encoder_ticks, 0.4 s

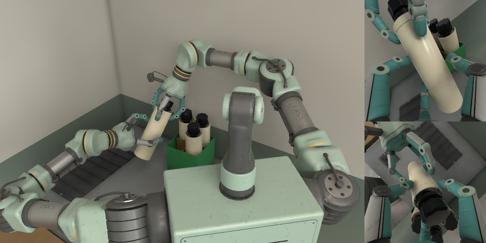R joints 111 4 -104 60 -73 81 -125, 577 105 1035, 0 46 -89, 88 -42 -22, 55, tips 0 -35 146, 31 18 146, -31 18 146. L joints 59 61 -60 113 -99 32 -113, 565 158 971, 56 -76 -32, -81 -58 -5, 79, tips 0 58 147, 37 -22 146, -36 -22 146. Torso joints 285. Base. Camera -463 166 1676, 83 -10 -54, -14 -99 -3
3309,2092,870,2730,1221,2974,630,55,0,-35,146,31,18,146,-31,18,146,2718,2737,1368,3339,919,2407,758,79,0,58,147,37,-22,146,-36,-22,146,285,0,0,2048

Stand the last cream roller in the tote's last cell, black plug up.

3311,2093,871,2732,1221,2972,632,40,0,-18,141,10,6,138,-10,5,138,2716,2755,1373,3353,931,2408,754,100,0,57,147,49,-29,147,-50,-29,146,285,0,0,2048
